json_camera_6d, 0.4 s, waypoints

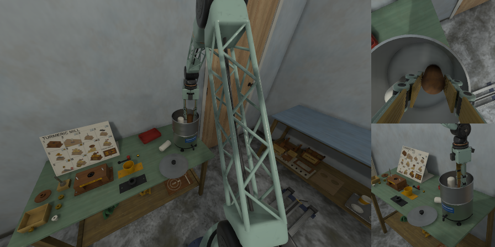R 36 -62 1013, 0 81 59, 100 3 -4, 48. Camera 1588, 0 -81 -59
{"arm": {"position": [0.036, -0.062, 1.013], "rotation": [0.053, -0.585, 0.809, 0.999, 0.029, -0.045], "gripper": 0.048}}

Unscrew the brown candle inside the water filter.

{"arm": {"position": [0.036, -0.062, 1.013], "rotation": [0.056, -0.585, 0.809, 0.998, 0.031, -0.047], "gripper": 0.062}}
